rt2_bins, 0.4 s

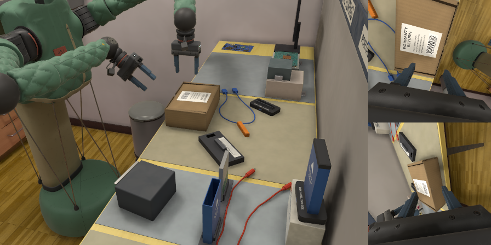R 640 -90 149, 76 10 -64, -64 -8 -77, 60. L 759 27 171, 0 0 -100, -99 -13 0, 70. Base. Camera 1277 -1111 711, -36 76 -54, 91 41 -4

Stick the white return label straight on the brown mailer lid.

1 128 128 128 128 128 128 117 128 128 128 128 128 128 92 128 128 128
